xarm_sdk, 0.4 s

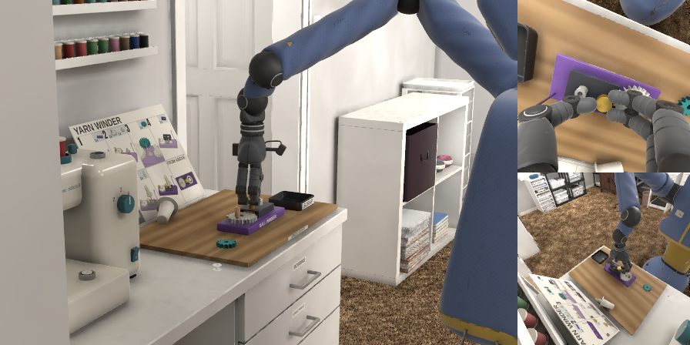R 773 23 849, 0 0 -100, -49 87 0, 15, tips 0 -22 158, 15 16 159, -15 16 159. Camera -576 1587 1426, 63 -74 -23, -76 -65 0
arm.set_servo_cartesian([772.7, 23.0, 848.8, 180.0, 0.1, -150.4])
arm.set_gripper_position(83)
arm.move_thumb(0.0, -21.8, 157.7)
arm.move_index(15.2, 15.7, 159.3)
arm.move_middle(-15.2, 15.7, 159.0)

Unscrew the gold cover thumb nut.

arm.set_servo_cartesian([772.8, 23.2, 848.7, 180.1, 0.3, -100.8])
arm.set_gripper_position(1)
arm.move_thumb(0.0, -14.4, 154.4)
arm.move_index(15.2, 10.2, 156.8)
arm.move_middle(-15.2, 11.1, 156.7)
